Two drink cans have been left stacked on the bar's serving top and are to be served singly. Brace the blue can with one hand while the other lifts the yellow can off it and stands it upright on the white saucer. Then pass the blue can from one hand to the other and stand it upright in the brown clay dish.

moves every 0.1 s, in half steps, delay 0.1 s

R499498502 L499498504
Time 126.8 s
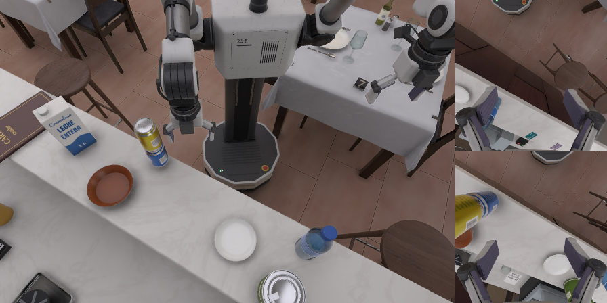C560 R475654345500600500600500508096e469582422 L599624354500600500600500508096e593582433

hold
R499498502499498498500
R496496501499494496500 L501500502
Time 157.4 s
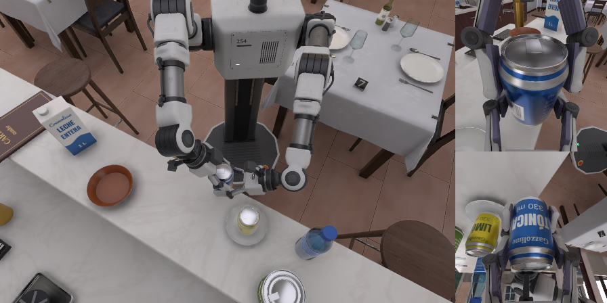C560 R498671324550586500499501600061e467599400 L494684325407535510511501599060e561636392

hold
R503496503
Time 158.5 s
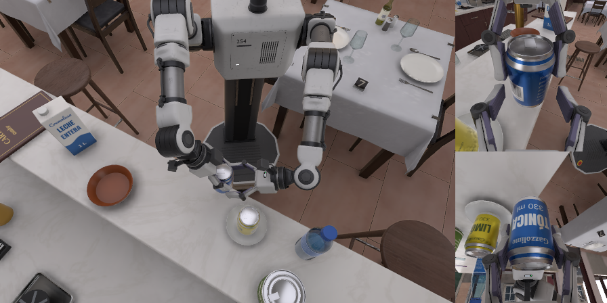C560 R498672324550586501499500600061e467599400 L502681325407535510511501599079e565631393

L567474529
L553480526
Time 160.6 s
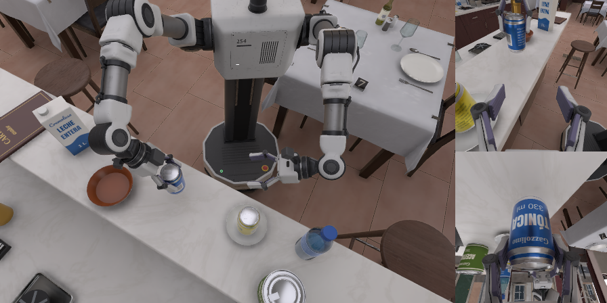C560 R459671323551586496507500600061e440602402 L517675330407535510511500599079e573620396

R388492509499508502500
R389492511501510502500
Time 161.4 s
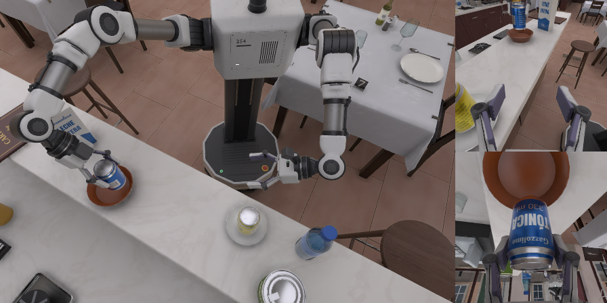C560 R415670326549586487524500597061e415613408 L517675330407535510511500599079e573620396

R475494507501506502500
R489494505
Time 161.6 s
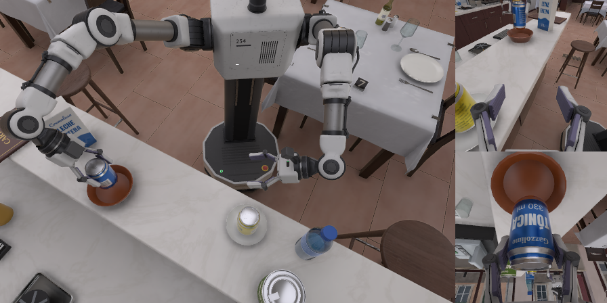C560 R410670326549586487526500597061e412615408 L517675330407535510511500599079e573620396

hold
R501496504
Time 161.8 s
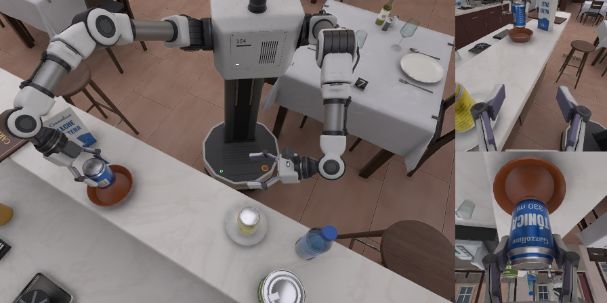C560 R409669326548587486527500596061e412615408 L517675330407535510511500599079e573620396

hold
hold
R504500505
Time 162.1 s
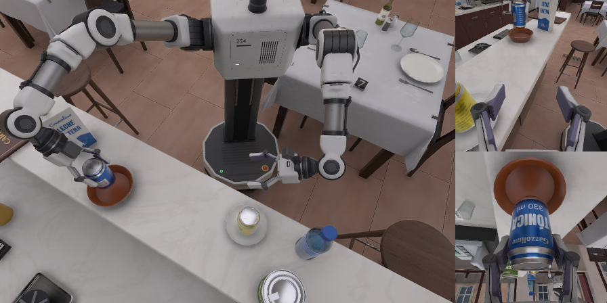C560 R409669326548587486527500596061e412615408 L517675330407535510511500599079e573620396

R504506505
R504520505
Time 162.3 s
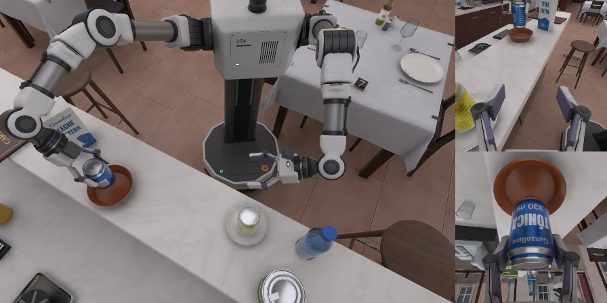C560 R409670326548587486527500596061e412615408 L517675330407535510511500599079e573620396

R503530503
R501536504
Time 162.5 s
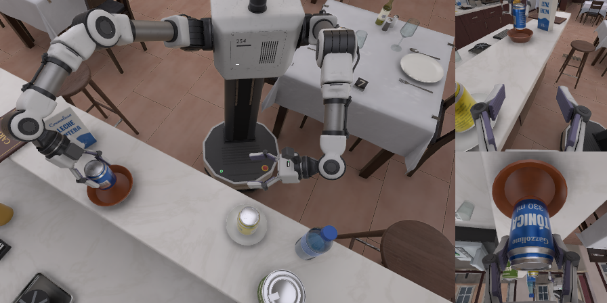C560 R409673326548587486527500596061e411616408 L517675330407535510511500599079e573620396

R501534504
R504528505
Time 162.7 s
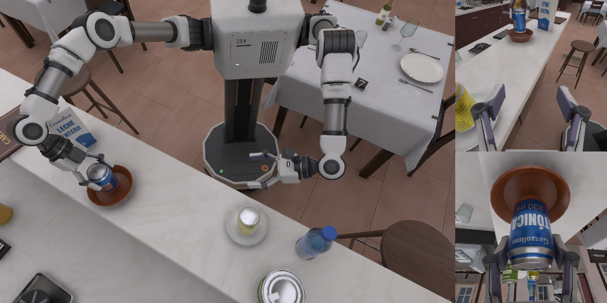C560 R409676326548586486527500596061e411617408 L517675330407535510511500599079e573620396

R504520505498500501500
R504510505
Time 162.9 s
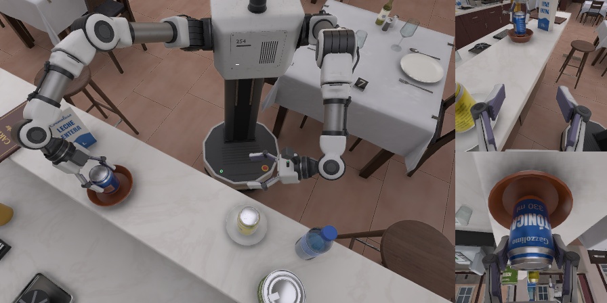C560 R409680326548586486527500596061e410618408 L517675330407535510511500599079e573620396

R502504506
R501502504
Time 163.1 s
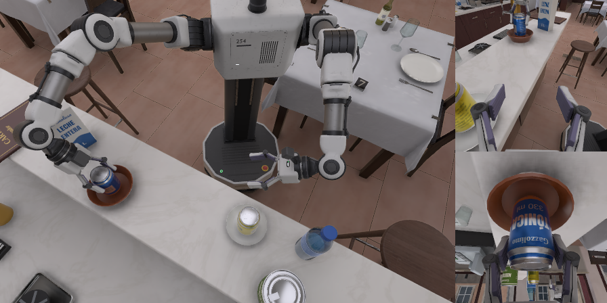C560 R409681326548586486527501596061e410618408 L517675330407535510511500599079e573620396

hold
hold
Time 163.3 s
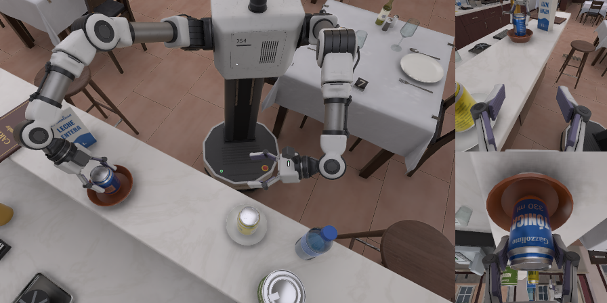C560 R409681327548586486527501596061e410618408 L518675330407535510511500599079e573620396

R502504501500500500526
hold
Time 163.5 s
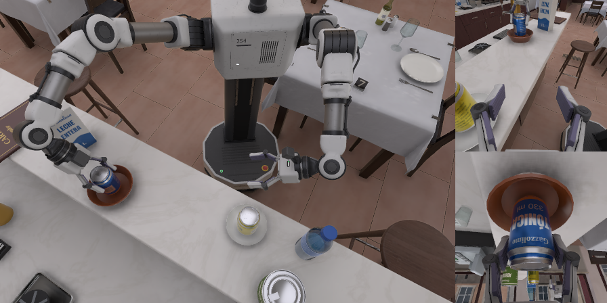C560 R409681326548586486527500596061e410619407 L518675330407535510511500599079e573620396

R503500503
R504496505
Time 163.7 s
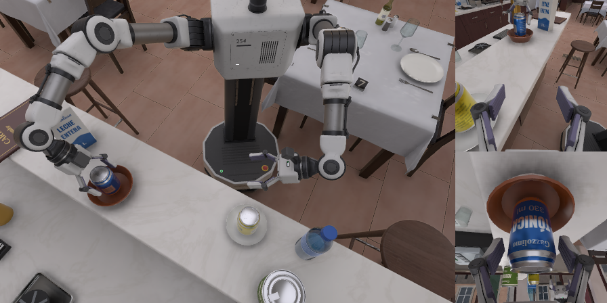C560 R409682326549586486527500596082e410619407 L517675330407535510511500599079e573620396

hold
R502494506
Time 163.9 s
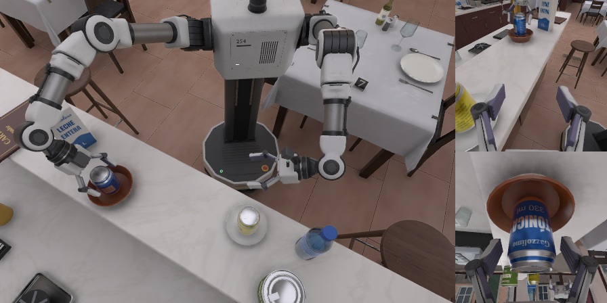C560 R409682326549586486527500596087e410619407 L517675330407535510511500599079e573620396

R497488505
R493480506
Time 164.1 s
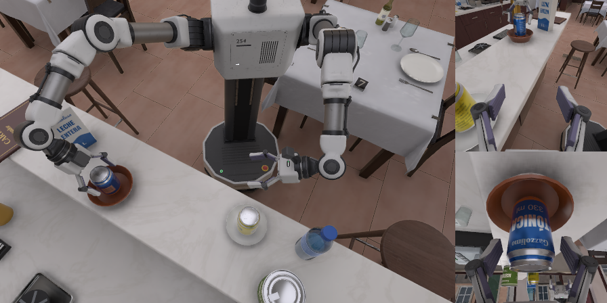C560 R409682326548586486527501596087e410619408 L518675330407535510511500599079e573620396

R488470508
R482460511
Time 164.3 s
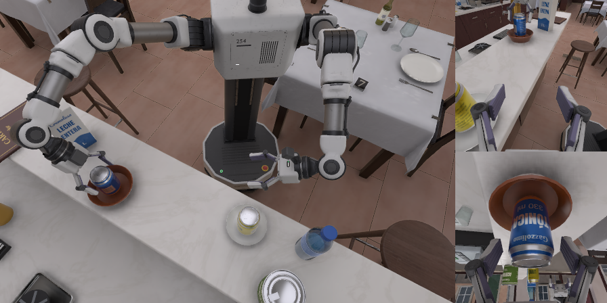C560 R408680327548586486527500596087e410618408 L517675330407535510511500599079e573620396

R477448513
R473438514
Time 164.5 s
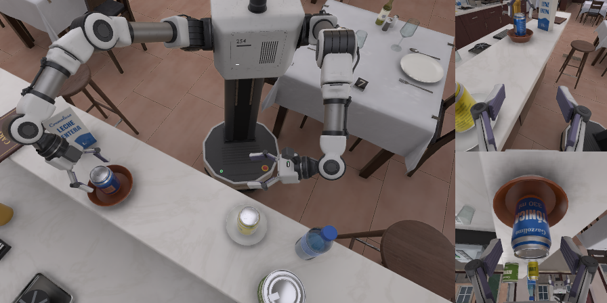C560 R405675327548586486527501596087e409618408 L517675330407535510511500599079e573620396

R474438512
R478440511
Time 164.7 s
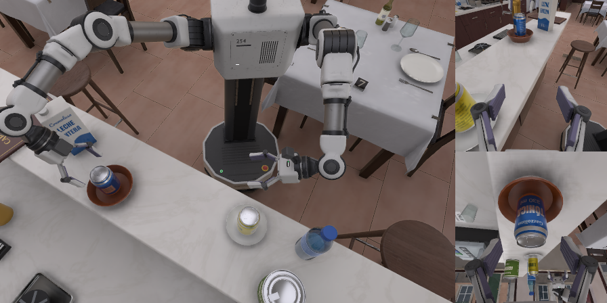C560 R402669328548586486527501596087e409618409 L517675330407535510511500599079e573620396

R484450511500500500500
R490460509
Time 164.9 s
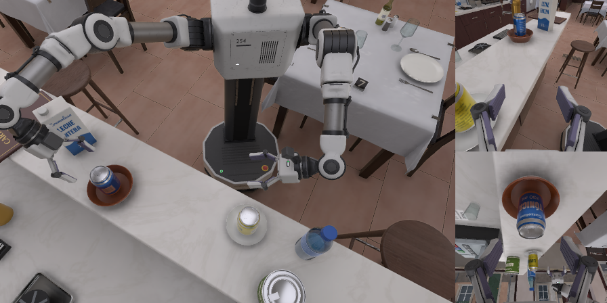C560 R400664329548586486527501596087e409618408 L517675330407535510511500599079e573620396

R494472508
R500484506
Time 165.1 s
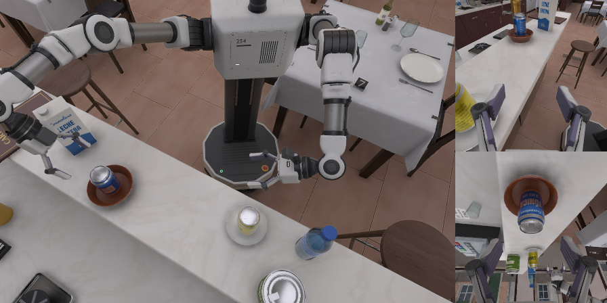C560 R398659329548586485527501596087e410618407 L517675330407535510511500599079e573620396

R502494506
hold
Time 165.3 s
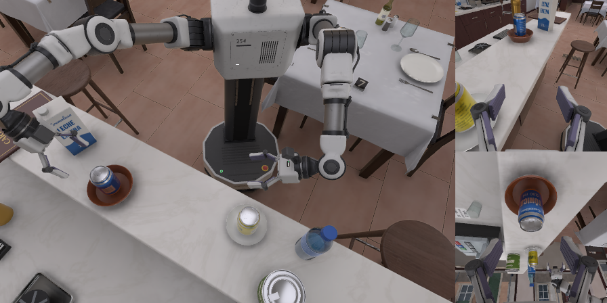C560 R398658330548586486527501596087e410619407 L517675330407535510511500599079e573620396

R504498505
hold
hold
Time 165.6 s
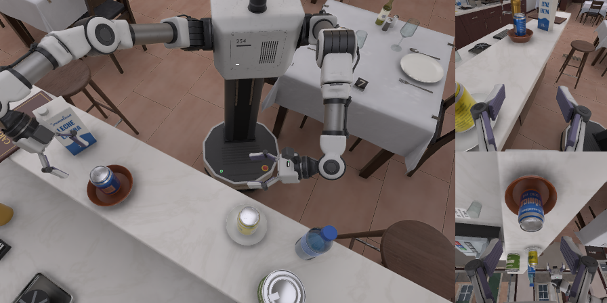C560 R397658330548586486527501596087e410619407 L517675330407535510511500599079e573620396

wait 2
R506498507
hold
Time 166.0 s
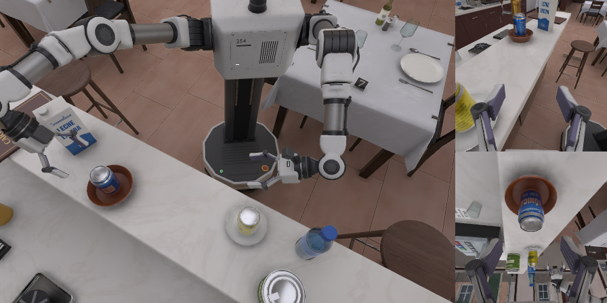C560 R398658330548586486527501596087e410619407 L517675330407535510511500599079e573620396

hold
hold
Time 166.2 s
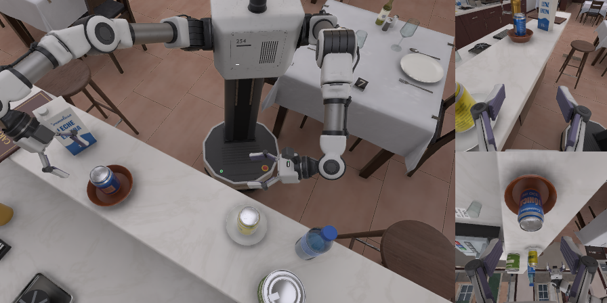C560 R398658330549586486527501596087e410619407 L517675330407535510511500599079e573620396

hold
hold
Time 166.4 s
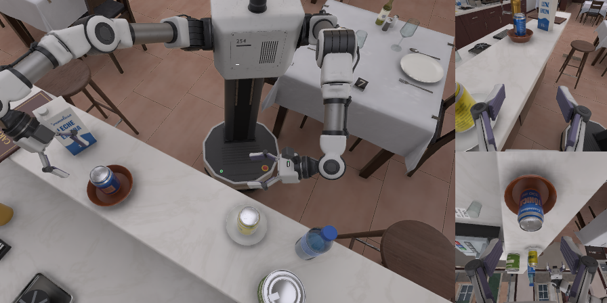C560 R398658330549586486527501596087e410619407 L517675330407535510511500599079e573620396

hold
hold
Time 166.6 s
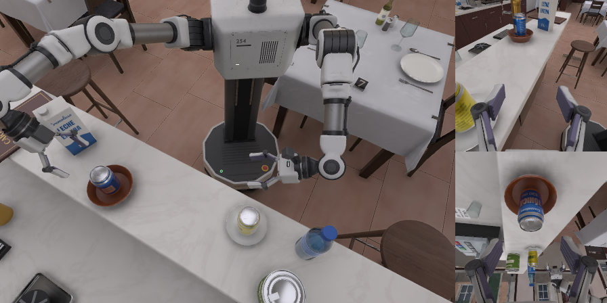C560 R398658330549586486527501596087e410619407 L517675330407535510511500599079e573620396

hold
hold
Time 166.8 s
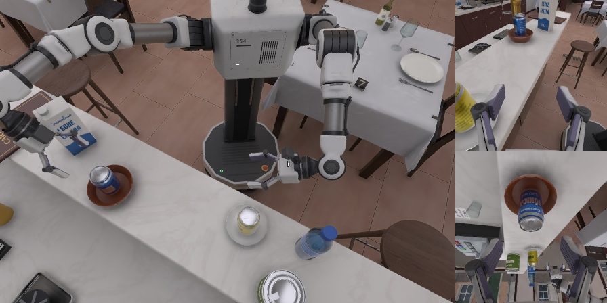C560 R398658330549586486527501596087e410619407 L517675330407535510511500599079e573620396

done
